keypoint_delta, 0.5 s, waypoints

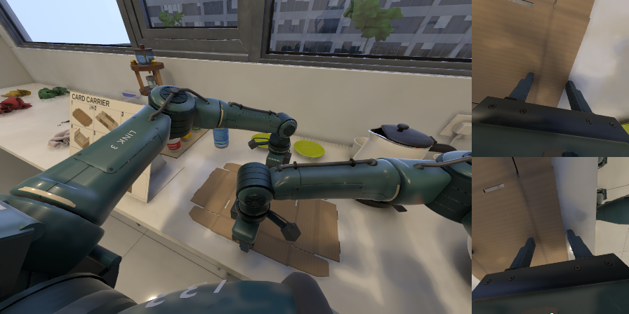R 37 415 199, 2 100 7, -40 7 -91, 64. L 135 422 413, -1 100 -2, 40 2 91, 64. Base. Head 20 38. Camera 437, 0 62 78, 100 0 0

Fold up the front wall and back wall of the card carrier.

R503509508502499504499500496 L500503500496503488500497497
